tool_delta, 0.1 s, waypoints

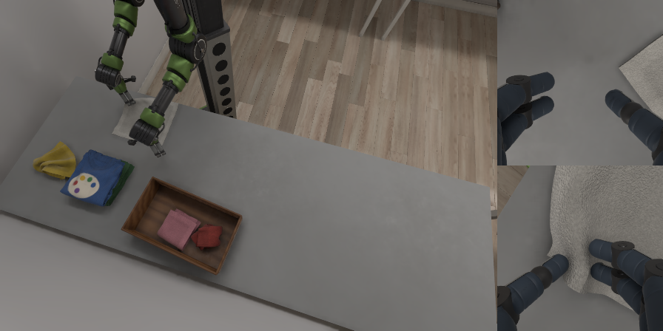R -600 1004 719, 4 100 -7, 48 -8 -88, 18, tips 0 -19 145, 12 16 147, -12 16 147. L -398 948 428, -2 100 -7, -48 5 88, 44, tips 0 31 146, 12 -30 146, -12 -30 146. Base. Camera 1835, 1 94 34, 100 -1 0

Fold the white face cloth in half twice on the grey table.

R500500490497500500499t500500500i500500500m500500499 L500499501500499500499t500500499i500500500m500500500 B500500500
